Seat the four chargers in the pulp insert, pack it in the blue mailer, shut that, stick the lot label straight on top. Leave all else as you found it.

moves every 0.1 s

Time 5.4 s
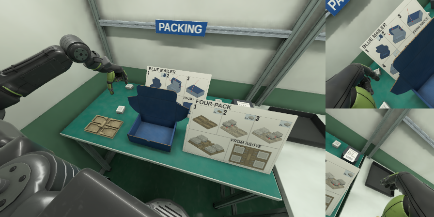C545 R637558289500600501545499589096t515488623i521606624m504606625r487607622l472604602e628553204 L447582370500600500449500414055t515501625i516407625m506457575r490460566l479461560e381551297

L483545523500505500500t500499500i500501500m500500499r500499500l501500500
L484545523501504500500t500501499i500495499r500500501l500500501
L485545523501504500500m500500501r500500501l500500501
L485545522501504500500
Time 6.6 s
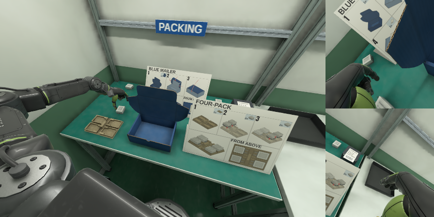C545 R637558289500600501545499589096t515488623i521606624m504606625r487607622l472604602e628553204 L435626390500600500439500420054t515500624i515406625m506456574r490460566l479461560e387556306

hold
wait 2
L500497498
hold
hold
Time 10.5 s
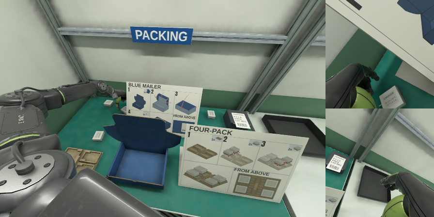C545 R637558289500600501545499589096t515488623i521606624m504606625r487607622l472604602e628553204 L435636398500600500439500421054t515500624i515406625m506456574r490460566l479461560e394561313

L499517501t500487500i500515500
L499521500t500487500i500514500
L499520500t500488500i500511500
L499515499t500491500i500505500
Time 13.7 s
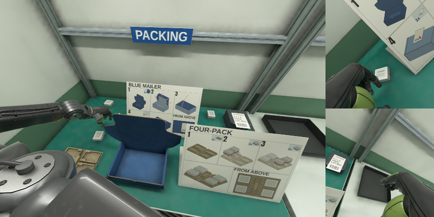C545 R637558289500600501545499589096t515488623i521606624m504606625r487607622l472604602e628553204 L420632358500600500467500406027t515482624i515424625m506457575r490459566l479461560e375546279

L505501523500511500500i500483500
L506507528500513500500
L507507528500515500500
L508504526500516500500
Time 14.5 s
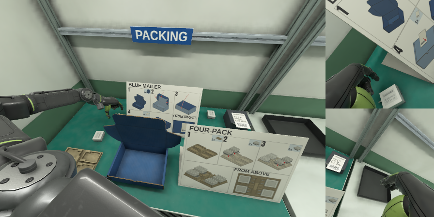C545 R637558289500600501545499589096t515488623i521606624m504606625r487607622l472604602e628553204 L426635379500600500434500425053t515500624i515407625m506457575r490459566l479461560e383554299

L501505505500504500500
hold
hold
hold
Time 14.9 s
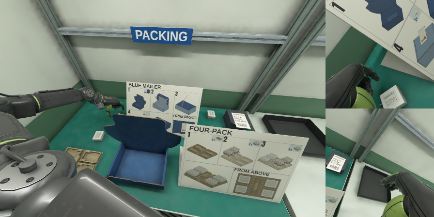C545 R637558289500600501545499589096t515488623i521606624m504606625r487607622l472604602e628553204 L426637380500600500431500428053t515500624i515407625m506457575r490459566l479461560e384556301

hold
hold
L500508500t500487500i500512500
L500516500
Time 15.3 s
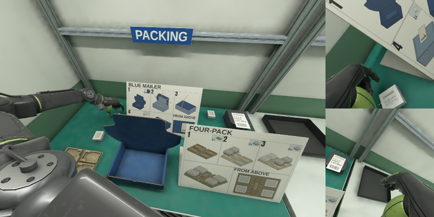C545 R637558289500600501545499589096t515488623i521606624m504606625r487607622l472604602e628553204 L426639381500600500431500428044t515494624i515414626m506457575r490459566l479461560e384556301

L500520500t500488500i500511500
L501519500t500490500i500510500
L500516499m500500499r500500499l500500499
L500510499t500499500i500504500r500501500l500501500
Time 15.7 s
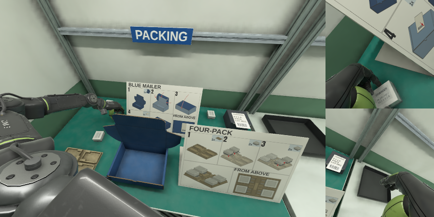C545 R637558289500600501545499589096t515488623i521606624m504606625r487607622l472604602e628553204 L426647381500600500431500428028t515483624i515424626m506457574r490459565l479461559e386559304

L500504499t500497499i500506499l500501500
Lt501486498i502515497m500500498r500500498l500500498
Lt502477495i503523494m500500497r500500497l501500497
Lt502479496i503520495m500500497r500500497
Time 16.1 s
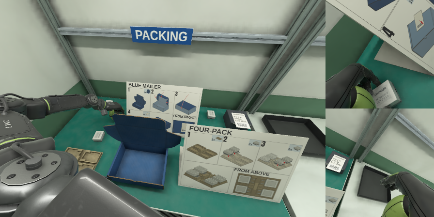C545 R637558289500600501545499589096t515488623i521606624m504606625r487607622l472604602e628553204 L426648381500600500431500428025t515482624i515427625m506457571r490460563l479461557e387559305

Lt501481496m500500497r500500497l501499497
Lt501483497i501518496m500500497r500500497l501500497
Lt501485498i501516497m500500497r500500497l500500498
L500497498t501487498i501514497m500500497r500500497l500500498
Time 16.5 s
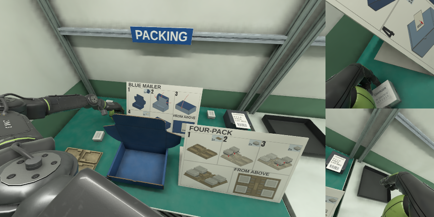C545 R637558289500600501545499589096t515488623i521606624m504606625r487607622l472604602e628553204 L426648381500600500431500428026t515482624i515427625m506457568r491460560l479461554e387559305

L500487497500499500500t501488498i501513498m500500497l500499498
L498476494500497500500t501490498i501511498m500500497r499499498
L495470481501493500500t501491499i501509499m500500497l500499499
L491470466501490500500t501492499m500499498l500499499
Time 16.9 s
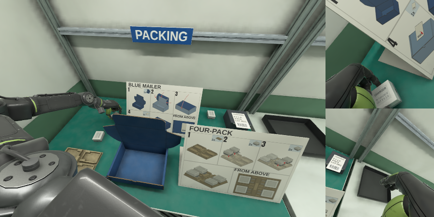C545 R637558289500600501545499589096t515488623i521606624m504606625r487607622l472604602e628553203 L425639375500600500437500423026t515483624i515426625m506457564r490460558l479460552e383555298

L489474456500489500500i501508499r500499499l500499499
L488480451500488500500t500493499l500499499e483480456
L488487449500488500500i501507499m500499500r500498499
L489491449500488499500
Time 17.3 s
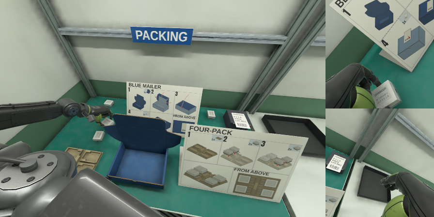C545 R637558289500600501545499589096t515488623i521606624m504606625r487607622l472604602e628553204 L419632355499600501451500413027t515483624i515426625m506455563r490458557l478459551e375545280

L489495448499487500500m500500501r500499500l500500501
L490496448499487500500r500500501e495491449
L490499447500487500500e498500445
L490501448500488499500e502504442
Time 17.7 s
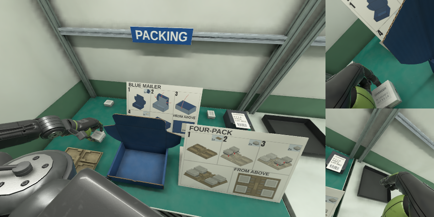C545 R637558289500600501545499589096t515488623i521606624m504606625r487607622l472604602e628553204 L414631332500600501469501405027t515483624i515426625m506456564r490458557l478459552e373541257

L490504450499489499500e506507443
L490507455499489500500e509508447
L493511468500492500500
L496513481500495500500
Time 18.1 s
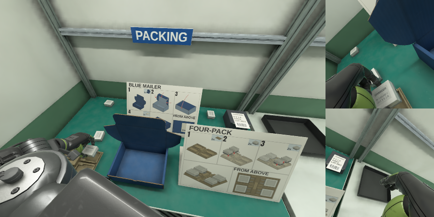C545 R637558289500600501545499589096t515488623i521606624m504606625r487607622l472604602e628553205 L410635316500600501482501402027t515483624i515426625m506456564r490458557l478459552e376545236

L498509492
L500503498499499500500
L500500501
hold
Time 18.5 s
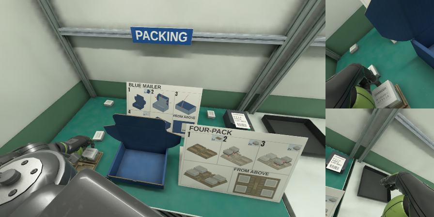C545 R637558289500600501545499589096t515488623i521606624m504606625r487607622l472604602e628553204 L410637315500600500484500401027t515483624i515426625m506456564r490458557l478459552e377548233

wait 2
L500500500
hold
L499500501
hold
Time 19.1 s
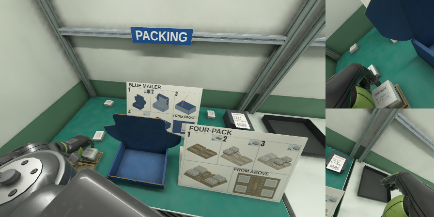C545 R637558289500600501545499589096t515488623i521606624m504606625r487607622l472604602e628553204 L410637315500600500484500401027t515483624i515426625m506456564r490458557l478459552e376548233

hold
hold
L497508502
L494516504500499500500
L495516504
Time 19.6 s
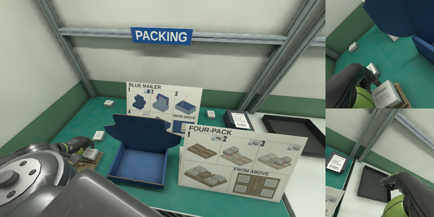C545 R637558289500600501545499589096t515488623i521606624m504606625r487607622l472604602e628553205 L409640316500600500484500401027t515483624i515426625m506456564r490458557l478459552e376550234

L498511502
L500509500
L500509499
L501510500
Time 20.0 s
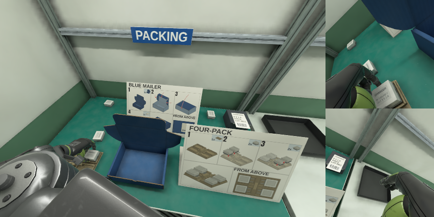C545 R637558289500600501545499589096t515488623i521606624m504606625r487607622l472604602e628553204 L408645316500600500484500401027t515483624i515426625m506456564r490458557l478459552e376555235

L500511500
L500507500
hold
Lt501491499i501508499r500500499
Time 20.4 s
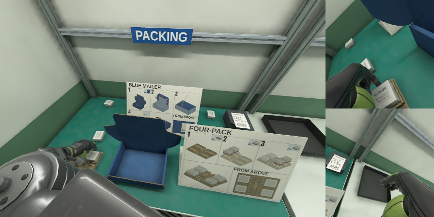C545 R637558289500600501545499589096t515488623i521606624m504606625r487607622l472604602e628553205 L408648316500600500484500401027t515483624i515427625m506456564r490458557l478459552e376557235

Lm500500499r500499499l500500499
Lt501493499i501506499
Lt500498500i500502500m500499500r500500501l501500500
L500499500t500501500i500499500m500500501r500501501l500500501
L500494500t500503500i500497500
L500489500t500505500i500495500
L499480501500498501500t500516500i500482500m500501504r500500502l500500501
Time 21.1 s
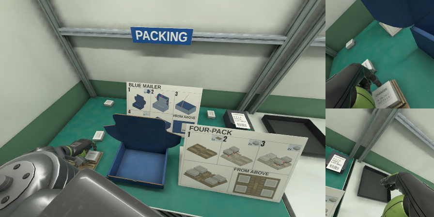C545 R637558289500600501545499589096t515488623i521606624m504606625r487607622l472604602e628553204 L408646316500600500484500401032t515486624i515423625m506456564r490458558l478459552e376555235

L498473502500495501500t500514500m500501507l501502505e501479499
L496470505500489502500m500501507r500502506l501501504e500478502
L494470509500485503500m500500505l500500503e500486501
L492471512500483503500m500500503r500501505l500500502
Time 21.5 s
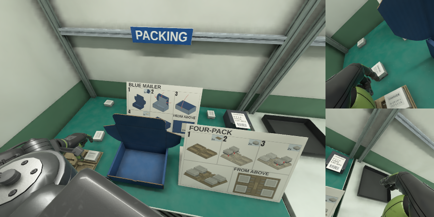C545 R637558289500600501545499589096t515488623i521606624m504606625r487607622l472604602e628553205 L406633318497600500499500400053t515500624i515407626m506457572r490460563l478460557e376547235

L491473512500482503500r500500502
L492478513500482503500m500500501r500500502
L492481513500482503500l501500501
L493484512499482503500
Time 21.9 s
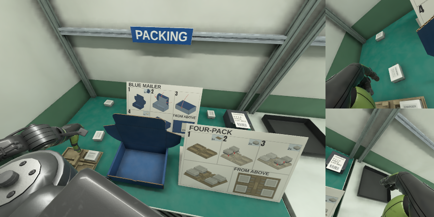C545 R637557289500600501545499589096t515488623i521606624m504606625r487607622l472604602e628553205 L403623324494600498526500403054t515500624i515407626m506457574r490460566l478460558e375549238

L495487512499482502500
L497490512499483502500l500501501
L497492511499483503500
L498495511498482503500
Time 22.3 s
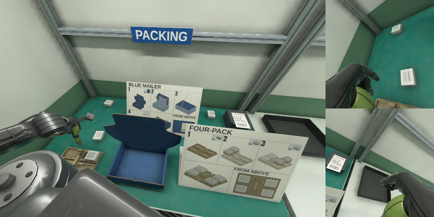C545 R637557289500600501545499589096t515488623i521606624m504606625r487607622l472604602e628553205 L401619328491599495550500414054t515500624i515407626m506457574r490460566l479461559e373552248

L500498511498482503500
L501501511498482503500e499509539
L502503510498482502500e501508538
L503505511498483502500
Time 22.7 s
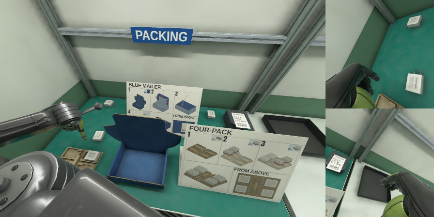C545 R637558289500600501545499589096t515488623i521606624m504606625r487607622l472604602e628553204 L401619333490599489572500430054t515500624i515407626m506457574r490460566l479461560e372555264

L503508511498483502500
L503509511498482502500
L504510511497482502500
L504512512497483501500
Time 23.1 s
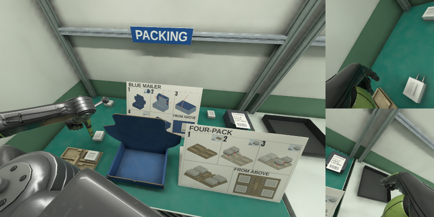C545 R637558289500600501545499589096t515488623i521606624m504606625r487607622l472604602e628553204 L402623337491598483588500452054t515500624i515407626m506457574r490460566l479461560e375555281

L504514513498483501500
L504516513498482501500
L504517512497482501500
L502517510497483501500
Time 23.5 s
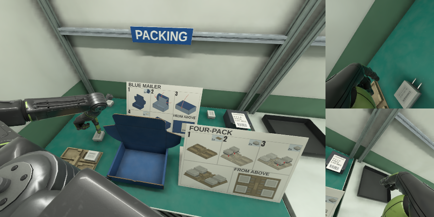C545 R637558289500600501545499589096t515488623i521606624m504606625r487607622l472604602e628553204 L404630343495597478597500477054t515500624i515407626m506457574r490460566l479461560e381554297

L501516508498485501500
L500513505499488500500
L500510502499491500500
hold
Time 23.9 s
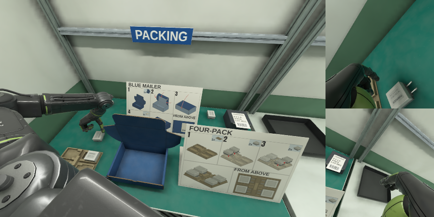C545 R637558289500600501545499589096t515488623i521606624m504606625r487607622l472604602e628553204 L405636345499597474600500496054t515500624i515407626m506457574r490460566l479461560e386555304

L500500499500499500500
L500499499
hold
L500501499t500492500i500505500
L499508500t500486500i500511500
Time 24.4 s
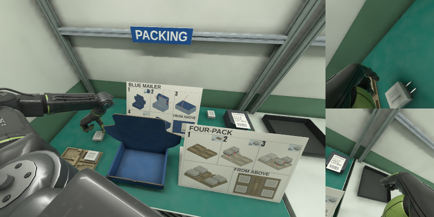C545 R637558289500600501545499589096t515488623i521606624m504606625r487607622l472604602e628553204 L405637346499597474600500497052t515499624i515408626m506457574r490460566l479461560e387555305

L499516500t500487500i500511500
L499521500500499500500t500488500i500511500
L500521500t501500500i500501500
L500515500t501492499i501509499m500500499r500500499l500500499
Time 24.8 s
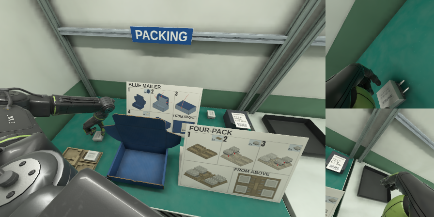C545 R637558289500600501545499589096t515488623i521606624m504606625r487607622l472604602e628553204 L405645346499596474600500497031t515484624i515421626m506457574r490460566l479461560e389556309

L500510499t500498500i500505500m500500501r499500500l501500500
Lt500497500
Lt500495500i500505500m500500501
Lt501484498i501516497m500500497r500500497l500500498
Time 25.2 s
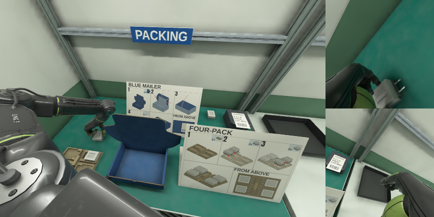C545 R637558289500600501545499589096t515488623i521606624m504606625r487607622l472604602e628553204 L405648346499597474600500497027t515482624i515425626m506457574r490460566l479461559e390557310

Lt502475494i503524493
Lt501479496i502520495m500500497l501500497
Lt501481496i502519496m500500497r500500497l501499497
Lt501484497i502516497m500500497
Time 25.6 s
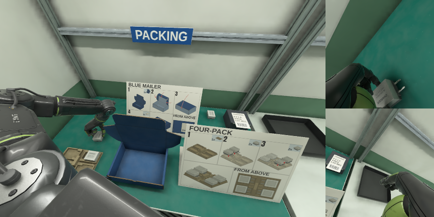C545 R637558289500600501545499589096t515488623i521606624m504606625r487607622l472604602e628553204 L405648346499597474600500497025t515481624i515426625m506457570r490460562l479460556e390557310

L500498499t501487498i502513498m500500497r500500497l500500498
L499492499500502500500t500489498i501511498m500500497r500499497l500500498
L498485498500505500500t501491499i501509499m500500497l500500498
L494484495500510500500t500492499m500500497r500499497l500499498
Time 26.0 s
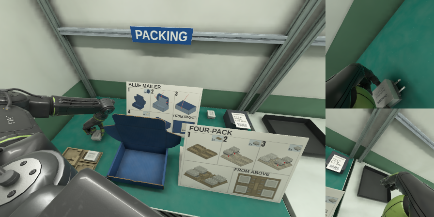C545 R637558289500600501545499589096t515488623i521606624m504606625r487607622l472604602e628553204 L404644345498596474600500492026t515482624i515425625m506457566r490460559l479460553e389556308

L489487492500515500500i501508499r500499498
L485491489500517500500t500493499i500507499m500499498l500499499
L482493488500518499500m500499500r500498500
L481495487500518500500l500500501
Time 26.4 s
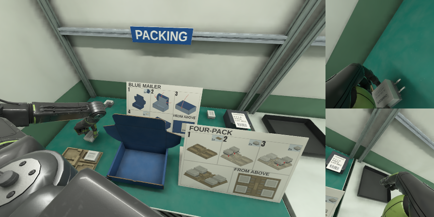C545 R637558289500600501545499589096t515488623i521606624m504606625r487607622l472604602e628553204 L397641341492596475594499467027t515482624i515425625m506456564r490458557l478459552e382555297

L482496487501518500500t500494499i501506499m500500501r500499501e485498466
L484496487501518500500m500500501l501500501e486500463
L485497487500518500500m500500501r500501501l501500501
L486498488500518500500t501491499i501508499
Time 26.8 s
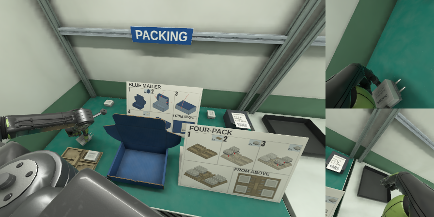C545 R637558289500600501545499589096t515488623i521606624m504606625r487607622l472604602e628553204 L390640337485597478582500443027t515482624i515425625m506456566r490458559l479459553e375554282

L486498488500518500500t501489499i501510499m500500499r500500499l500500499
L488497489500518500500t501488498i501511498r500499498l500499498
L490497489500518500500t501489498m500499498
L491497490500518500500t500491499i501509499e497495470
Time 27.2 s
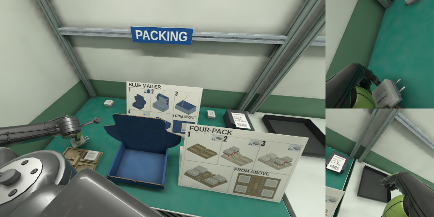C545 R637558289500600501545499589096t515488623i521606624m504606625r487607622l472604602e628553204 L385640332480596483563500423026t515482624i515425625m506455564r490457557l478458552e373551269

L492497491500518500500t500492499i501508499
L493497491501518500500
L493497490501518500500t500493499i500508499m500501501
L493496490500517499500i500507499r500500501l500501501
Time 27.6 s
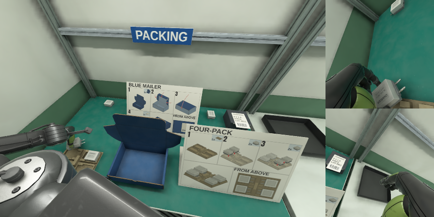C545 R637558289500600501545499589096t515488623i521606624m504606625r487607622l472604602e628553204 L381639329476596490540500408027t515482624i515425626m506455564r490457557l478458552e372548257

L494495490500517499500
L494495490500518500500t500494499m500500501
L494496490500518500500i501506499m500500502r500501501l501500501
L493496490500518500500t500495499
